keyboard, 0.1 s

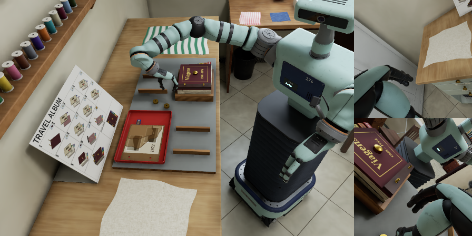R -101 770 863, 1 100 -2, 99 -2 -15, 37, tips 13 15 104, 20 64 106, 5 64 106. L 261 594 336, 0 100 0, 83 0 56, 81, tips 13 10 103, 18 -89 104, 3 -90 105. Base. Camera 1798, -6 75 66, 100 8 0

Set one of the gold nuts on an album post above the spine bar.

R> a4 f18 s4 q4 L> s1
